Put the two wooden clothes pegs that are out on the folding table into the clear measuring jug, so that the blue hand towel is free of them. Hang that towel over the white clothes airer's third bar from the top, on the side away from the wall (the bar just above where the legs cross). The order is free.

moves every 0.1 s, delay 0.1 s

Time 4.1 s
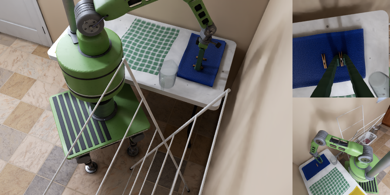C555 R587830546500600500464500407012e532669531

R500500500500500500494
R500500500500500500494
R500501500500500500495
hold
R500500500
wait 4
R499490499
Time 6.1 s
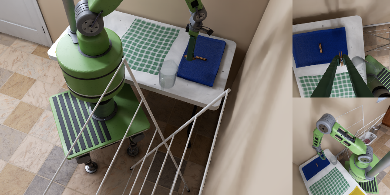C555 R566795534502600501464501407011e512632523

R456487475
R456495476
R458500478
R467502482
R477502488
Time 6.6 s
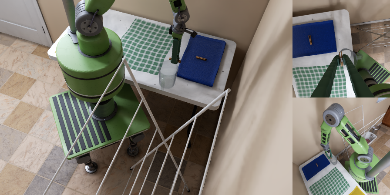C555 R542789522501600501464501407011e499619515

R489501494
hold
hold
hold
R500509500
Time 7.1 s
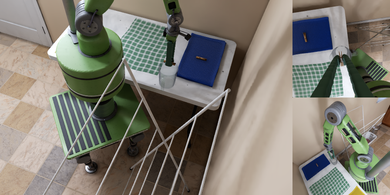C555 R536789518500600500464500407011e498618514

R500520500
R501529501
R501535501
R500538500
R500538500
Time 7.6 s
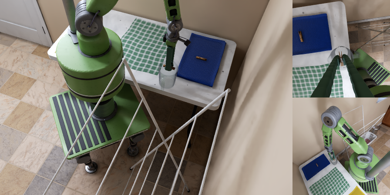C555 R536801518499600500464500407011e508626515

R500538500
R500538501
R500538501
R501536500
R500529500
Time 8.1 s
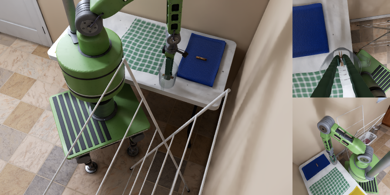C555 R536823519499600500464500407011e522644517

R500520500500500499519
R500510500
R500503500500500500500
hold
hold
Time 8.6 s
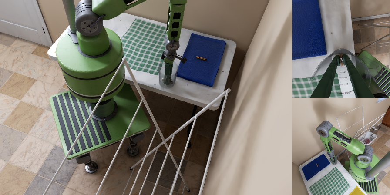C555 R536832519500600500464500407011e527653518

hold
hold
hold
hold
hold
R500490500
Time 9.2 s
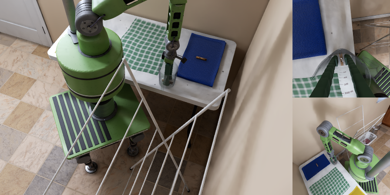C555 R536832519500600500464500407030e527653518

R500478500
R499466500
R499457500
R500451500
R500450500
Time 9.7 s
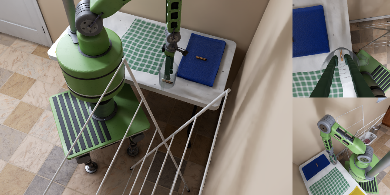C555 R536815519501600500464500407030e519640517

R500450501
R504451503500500501510
R515460512
R527472521
R536487528
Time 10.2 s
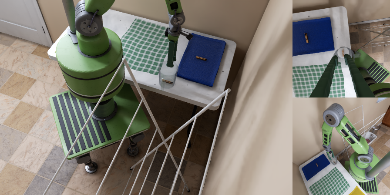C555 R540790522501600500464500407030e501620516

R539498531500501500500
R540503532
R541505532
R540508531501501500500
R539512530
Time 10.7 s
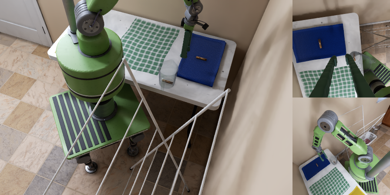C555 R562789539499600499463499407040e507627525

R538516530
R537521529
R536525528
R534528526501501498500
R531529524
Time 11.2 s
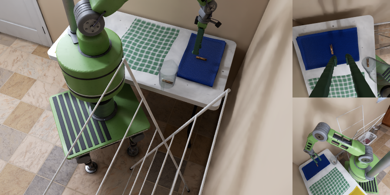C555 R583800555498600499462499407040e519645534

R528527522
R522521517
R515515512
R508507506
hold
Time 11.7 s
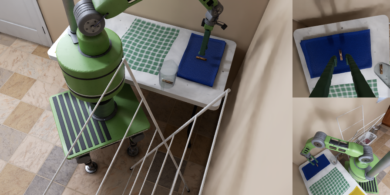C555 R594812565499600500461499408040e527664540

hold
hold
R500511500500500500496
R500522500500499500500
R500530500
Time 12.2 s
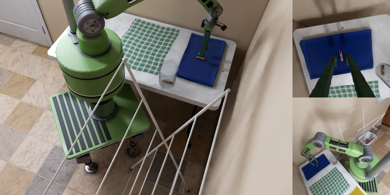C555 R595815565500600500462500408040e528666540

R500532499500499500500
R500529499500498499500
R500523500500498499493
R500512500
R500504500
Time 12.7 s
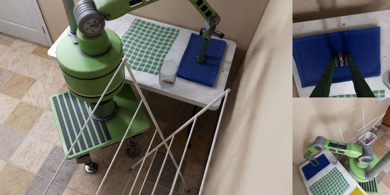C555 R595830565500600500464499407030e531678541

hold
R500500500500500500490
R500500500500500500490
R500500500500500500490
R500500500500500500490
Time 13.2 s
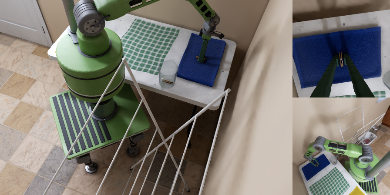C555 R595830565500600500464500407020e531679542

R500500500500500500490
R500500500500500500490
hold
R500500500500500500494
R500501500500500500494
R500501500500500500494
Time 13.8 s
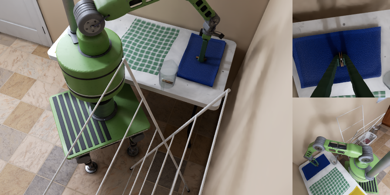C555 R595830565500600500464500407011e531679542

R500500500500500500494
hold
hold
hold
R499490499
R496477497
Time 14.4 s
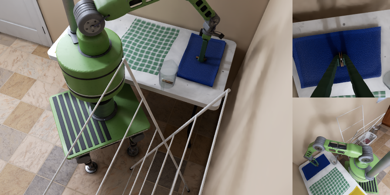C555 R595830565500600500464500407011e531679542

R490465492
R484459487
R476460481
R469464476
R465468473
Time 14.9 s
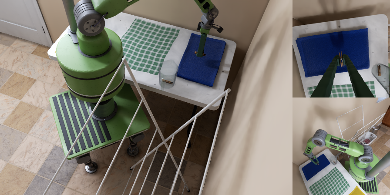C555 R588812559501600500464501407011e525658538

R464471471
R464472471
R463473471
R462476470
R461481468
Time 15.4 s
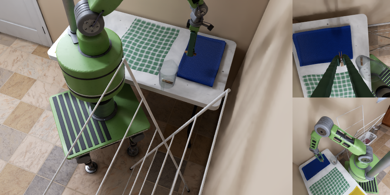C555 R568795543501600500464501407011e512634528

R459486467
R458491467
R459497468
R463501470
R471502477
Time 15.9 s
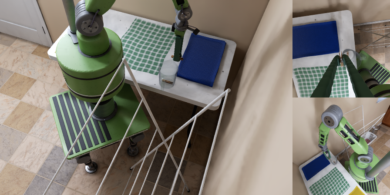C555 R545788526501600501464501407011e501620518

R479502484
R490501492
hold
hold
hold
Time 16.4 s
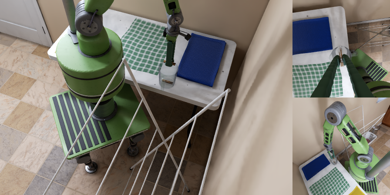C555 R536789518500600500464500407011e498618514

hold
R500512500
R500524500
R501535500
R501541500
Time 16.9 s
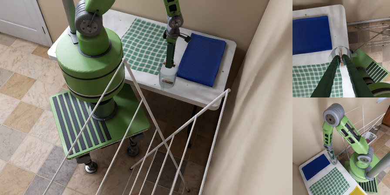C555 R536794518500600500464499407011e502621514

R500544500
R500544500
R500543500
R500541500
R500534501
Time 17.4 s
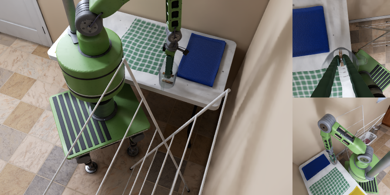C555 R536818518499600500464499407011e520641516

R500525500500500499519
R500513500
hold
hold
R499500500500500500500
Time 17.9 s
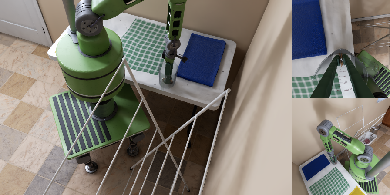C555 R536830518500600500464500407012e526651517

R500500500
hold
hold
hold
hold
R500489500
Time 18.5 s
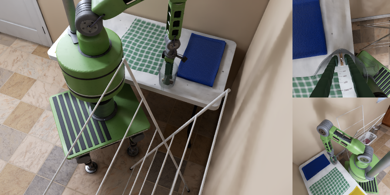C555 R536830518500600500464500407030e526651517

R500476500
R499463500
R500454500
R500449500
R501448500500500501540
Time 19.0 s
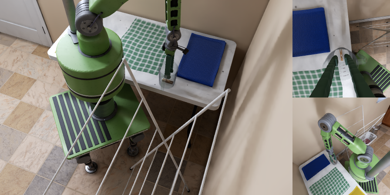C555 R536812518501600500464500407030e517637516

R505448503500500501540
R512452507500500501540
R526469514500500501540
R540487522500500501540
R547501526500500501540
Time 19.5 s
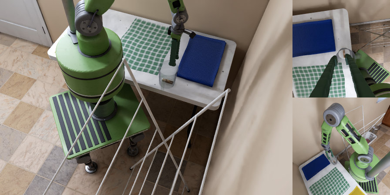C555 R544788523500600500464500407040e500619516

R547508526500500500540
R545514525500500499540
R545519524500500499533
R543525523
R540528522
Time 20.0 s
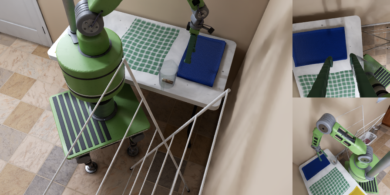C555 R570795537499600499464499407085e513633524

R537529521501499498500
R535528519
R528523515
R519516510
R509508505
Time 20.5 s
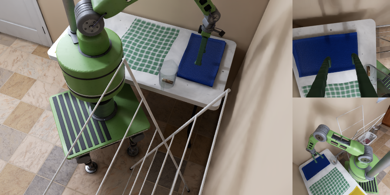C555 R588809547499600499465499406095e525654530

R502502501
hold
hold
R501509501
R501519502
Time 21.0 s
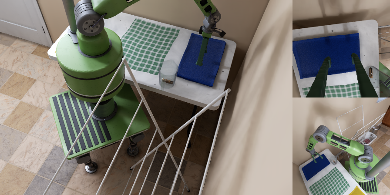C555 R589811547500600500465500406095e526656531

R501528503
R502531503
R501529502
R501525501
R500519500
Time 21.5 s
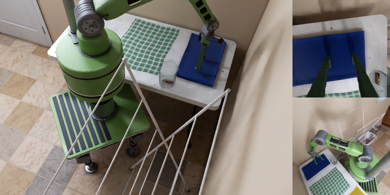C555 R590826549500600500465500406095e530667533

R500514500
R500511500
R500509500500500500460
R500505500500500500490
R500502500500500500490
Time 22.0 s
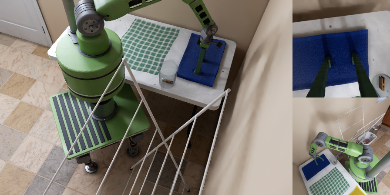C555 R590832549500600500465500406095e532674533

R500501500500500500490
R500501500500500500490
R499501499500500500490
R499501499500500500490
R499502500500500500490
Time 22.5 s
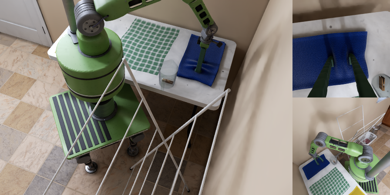C555 R590831549500600500465500406065e532673533

R499502500500500500490
R499502500500500501490
R499502499500500501490
R499502499500500500490
R499502500500500500490
